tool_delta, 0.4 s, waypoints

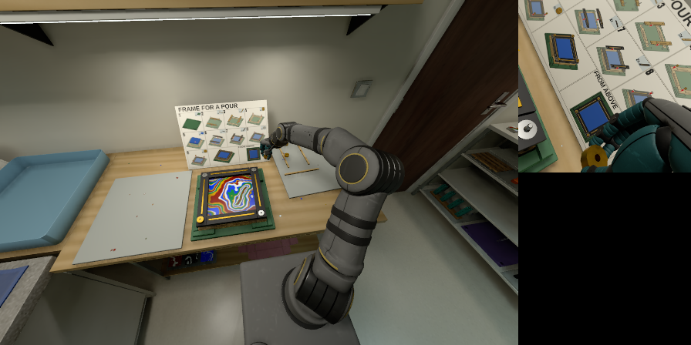R 32 536 573, 1 100 0, -52 0 85, 16, tips 13 22 104, 20 51 106, 5 51 105. Base. Head -9 49. Camera 653, 0 75 66, 100 0 0

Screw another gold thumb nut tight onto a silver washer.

R551501521500501486485t503521493i498488496m500492497 B500500500 E500499
